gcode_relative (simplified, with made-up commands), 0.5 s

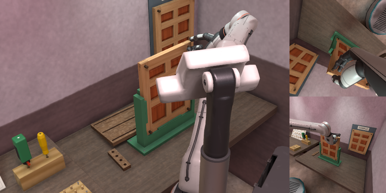R 414 -677 456, 97 -24 -9, -4 19 -98, 22, tips 21 45 176, 34 88 178, 9 88 177, -14 57 94, -30 55 84. Base. Camera -240 603 1133, 49 -67 -55, -83 -56 -5

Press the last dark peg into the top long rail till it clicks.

G91 G1 X21.1 Y-5.4 Z1.6 A0.0 B0.0 C-0.2 S22.1
M100 (base) -0.7 0.3 -0.1
